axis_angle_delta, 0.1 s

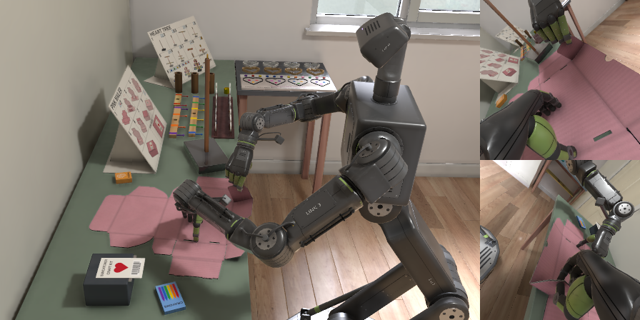R 404 -121 843, 10 -1 -99, 13 99 0, 0, tips 17 39 106, 19 53 109, 6 45 62, -10 42 56, -22 42 51. L 511 54 796, 0 -1 -100, -9 100 -1, 77, tips 15 -2 124, 21 -93 125, 3 -94 124, -12 -91 122, -28 -92 108. Base. Camera 262 1307 1755, 9 -87 -49, -99 -12 4

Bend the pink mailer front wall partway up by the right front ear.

right position: 2.4 0.0 -0.6; rotation: 0.17 0.98 -0.14 3.5; thumb: 0.5 2.1 -1.5; index: 0.5 -2.0 -1.9; middle: 0.0 -0.1 0.0; ring: 0.0 0.0 0.1; little: 0.1 -0.1 0.0
left position: -0.5 0.2 -1.0; rotation: 0.34 0.58 -0.74 1.3; gripper: 8.0; thumb: -0.1 0.1 0.0; index: 0.0 0.1 0.0; middle: 0.1 -0.3 0.1; ring: 0.0 0.0 0.0; little: 0.0 0.0 0.0
base: 0.0 0.0 0.0
